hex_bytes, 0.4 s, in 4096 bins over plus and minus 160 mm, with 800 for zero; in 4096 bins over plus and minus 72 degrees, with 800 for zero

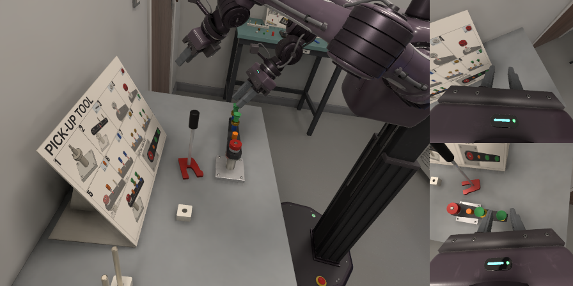R 138 418 769, -57 81 -12, -20 0 98, 38. L -44 302 752, -52 79 32, 52 0 85, 30. Base. Camera 584, 9 62 78, 99 -14 0

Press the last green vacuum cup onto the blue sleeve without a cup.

796954454800800800756800800800800800800BB3800800800
